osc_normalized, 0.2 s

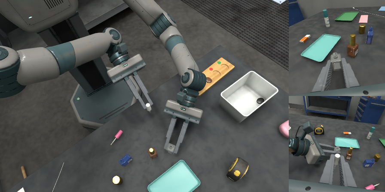R 623 141 137, 86 0 -50, 0 -100 0, 14. L 770 142 19, 49 -71 -50, -82 -57 0, 27. Camera 920 53 724, -49 14 -86, 50 85 -14

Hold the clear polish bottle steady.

[0.000, 0.000, 0.000, 0.000, 0.000, 0.000, 0.85, -0.046, 0.005, 0.037, -0.004, 0.001, -0.042, 0.66]
